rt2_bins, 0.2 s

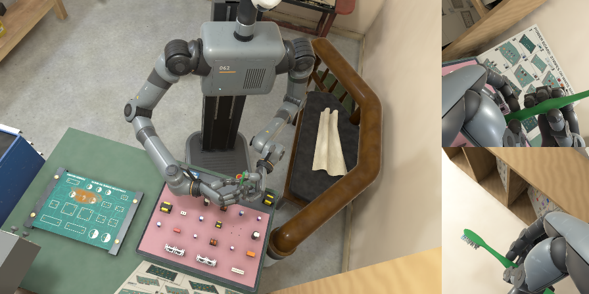R 501 -43 231, -26 96 13, 95 23 21, 7, tips 17 34 123, 25 59 125, 6 57 125, -13 54 121. L 505 -40 177, 26 -97 1, -95 -25 21, 2, tips 17 -32 107, 25 -56 108, 6 -45 64, -14 -42 57. Base. Camera 863 -225 1164, -48 13 -87, 11 99 8

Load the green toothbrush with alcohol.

0 128 128 128 128 128 128 255 128 128 128 128 128 128 128 128 128 128 128 128 128 128 128 128 128 128 255 127 129 129 128 126 129 128 128 128 128 128 128 128 128 128
